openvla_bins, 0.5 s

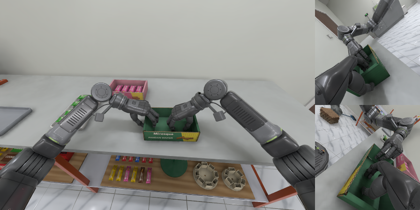R 96 102 524, 1 75 67, -100 1 0, 32, tips 14 23 124, 24 70 125, 6 70 125, -10 40 66, -21 39 59. L -39 83 518, 35 71 62, -93 20 29, 37, tips 15 -20 124, 24 -71 126, 7 -72 125, -10 -39 62, -22 -39 60. Base. Head 4 28. Camera 1221, -1 -75 -66

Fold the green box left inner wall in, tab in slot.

128 128 128 128 128 128 79 128 129 128 128 128 128 128 128 128 128 128 128 128 128 128 128 128 128 128 128 128 98 128 128 128 128 127 128 128 128 128 128 128 130 128 128 128 128 128 128 128 128
